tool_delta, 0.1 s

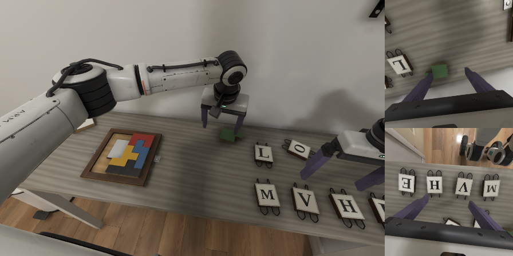R 381 426 198, 0 100 0, -97 0 23, 128. L 101 442 407, 6 98 19, -96 0 29, 101. Base. Camera 1260, 0 74 67, 100 0 0

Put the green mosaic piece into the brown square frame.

R500500500500500500500 L485464507501499503500 B500500500
